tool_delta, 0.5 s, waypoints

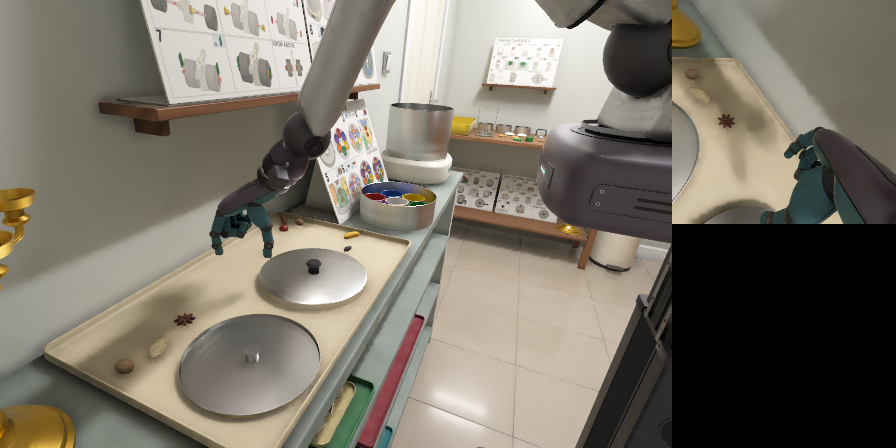R -153 322 606, 1 100 3, -100 1 5, 49, tips 15 3 124, 15 91 125, 6 43 74, -10 40 66, -21 39 60. Base. Camera 400, 2 40 92, 100 -4 0

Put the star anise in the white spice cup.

R604568499499504503501t500500500i500500500m500500500r500500500l500500500 B500500500
